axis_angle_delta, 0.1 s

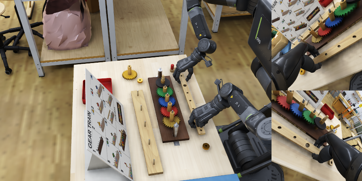R 362 -148 29, 0 -1 -100, 100 0 0, 25, tips 15 27 124, 24 66 125, 6 66 125, -11 43 56, -22 42 51. L 361 152 29, 0 0 -100, -100 0 0, 25, tips 15 -27 124, 24 -67 125, 7 -67 125, -10 -42 56, -22 -42 51. Base. Camera 734 971 1084, -8 -71 -70, -99 13 -2

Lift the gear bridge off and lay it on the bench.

right position: -0.1 0.0 -1.1; rotation: 0.74 -0.67 0.12 0.1; gripper: 1.0; thumb: 0.2 2.1 -0.7; index: -0.1 -1.1 -0.3; middle: -0.1 -1.0 -0.4; ring: 0.0 0.0 0.0; little: 0.1 0.0 0.1
left position: 0.0 0.0 -1.2; rotation: -0.68 -0.73 -0.07 0.1; gripper: 1.0; thumb: 0.2 -1.9 -0.6; index: -0.1 0.9 -0.2; middle: -0.1 0.9 -0.3; ring: 0.0 0.0 0.0; little: 0.1 0.1 0.1
